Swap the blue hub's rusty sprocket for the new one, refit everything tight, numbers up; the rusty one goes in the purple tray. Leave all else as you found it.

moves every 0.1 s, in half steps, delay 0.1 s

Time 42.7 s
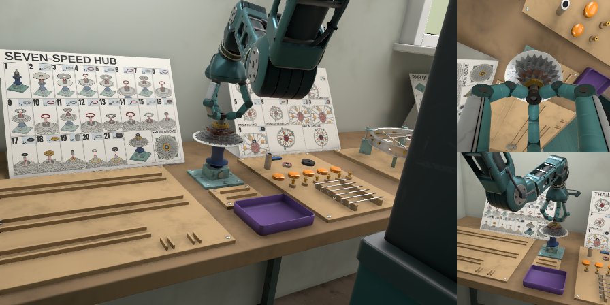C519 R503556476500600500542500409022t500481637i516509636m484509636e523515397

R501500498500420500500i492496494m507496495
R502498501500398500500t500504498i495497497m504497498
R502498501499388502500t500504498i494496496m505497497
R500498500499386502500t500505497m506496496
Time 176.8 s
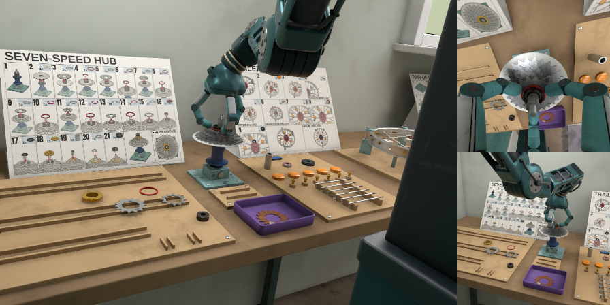C519 R503564476500600498598499481042t500470635i525515635m475515636e526507408

R500472500t500502500i495497498m505497498
R500454500t500505498i491495496m508495496
R500440500t500500501i501501501m498501501
R500436500t500498501i505503503m494503503
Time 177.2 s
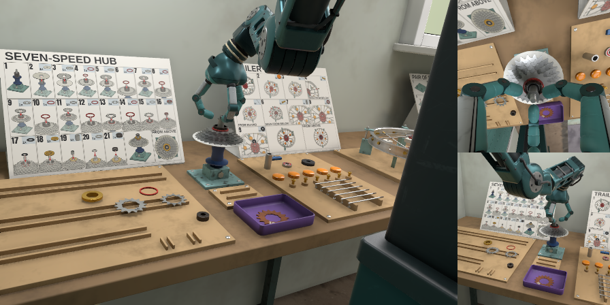C519 R503556476500600498598499481032t500473635i520511633m480511633e526507408

R500448500
R500464500
R500480500
hold
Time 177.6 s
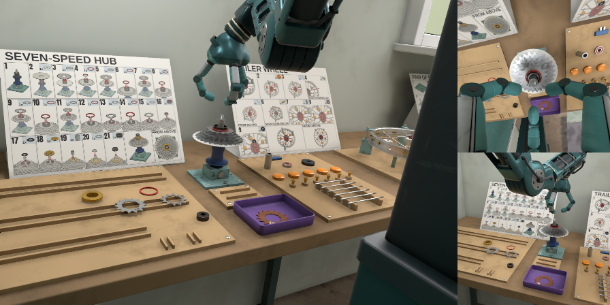C519 R503546476500600498598499481043t500470636i526515636m474515637e526506410

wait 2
Rt500498502i502501502m498501502
Rt500491509i512507511m488507511
Rt500471516i529517517m472516517
Rt500454514i538522513m463522513
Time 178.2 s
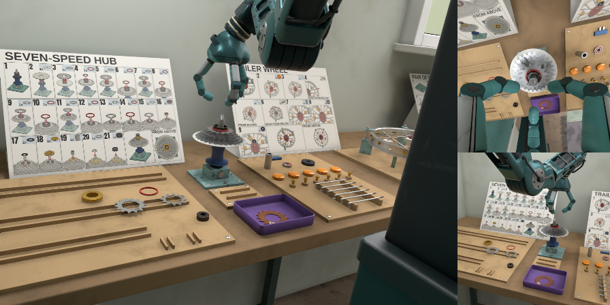C519 R503546476500600498598499481060t500463643i533519644m466520645e526505410

Rt500464506i533519504m468519504
hold
Rt500490498i509505498m491505498
Rt500495499
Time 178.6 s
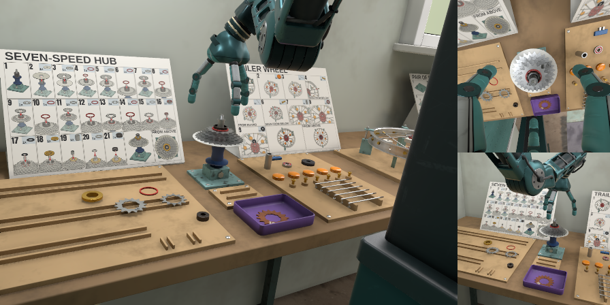C519 R503546476500600498598499481144t500421653i571541653m430541653e526505410

hold
Rt500499500
hold
R498500499t500508500i495497500m505497500
R496498495500498500500t500512500i490494500m510494500
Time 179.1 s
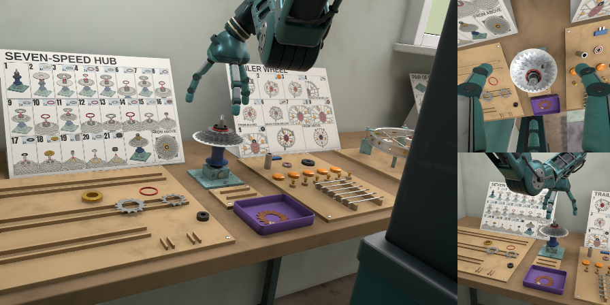C519 R503546476500600498598499481148t500416653i573542652m427542652e526505410

R492498489500496500500t500511500i489494500m510494500
R489498483500496500500t500508500i490494500m509495500
R483498477500494500500t500505500i490494500m510494500
R477496470500492500500t500504500i490494500m510494500
